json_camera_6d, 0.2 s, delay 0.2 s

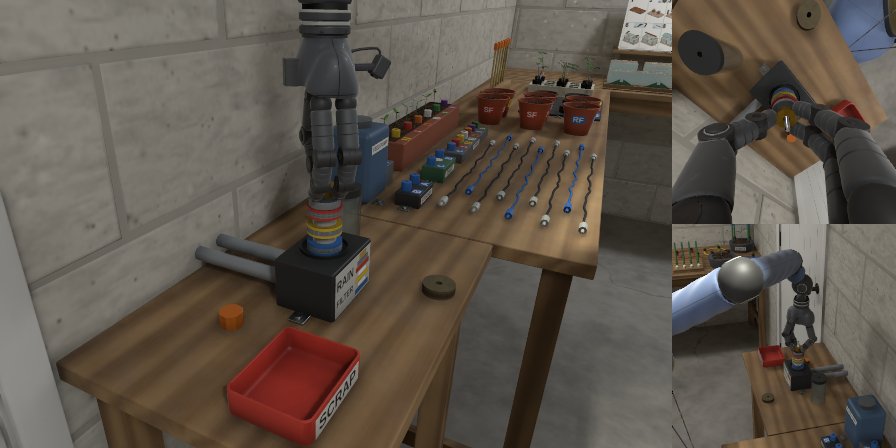R -16 -57 652, -2 92 40, 31 38 -87, 16, tips 0 -20 176, 15 20 178, -15 17 178. Camera 398, 2 -91 -42
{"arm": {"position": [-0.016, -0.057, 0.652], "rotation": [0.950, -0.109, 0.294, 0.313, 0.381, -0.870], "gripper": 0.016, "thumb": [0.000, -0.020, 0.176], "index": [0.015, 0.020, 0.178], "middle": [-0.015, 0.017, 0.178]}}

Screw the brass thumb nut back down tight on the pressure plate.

{"arm": {"position": [-0.014, -0.057, 0.653], "rotation": [0.975, 0.116, -0.189, -0.219, 0.373, -0.901], "gripper": 0.001, "thumb": [0.000, -0.012, 0.173], "index": [0.015, 0.015, 0.176], "middle": [-0.015, 0.012, 0.176]}}
